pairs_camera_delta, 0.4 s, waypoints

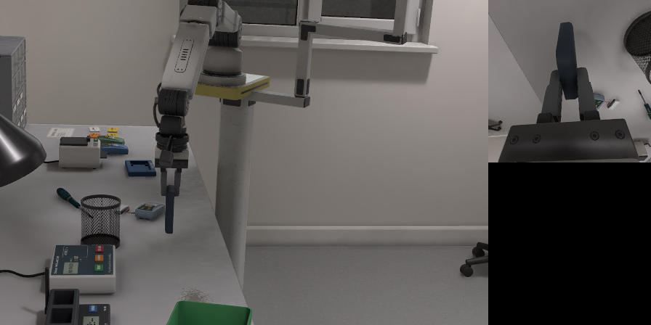R -156 58 1721, -6 96 27, -99 -3 -11, 16. Camera 666, 6 -96 -27

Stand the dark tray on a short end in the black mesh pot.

position x=-70 y=-65 z=-12 rotation rx=+0.1 ry=+0.0 rz=+0.0 grip=-4
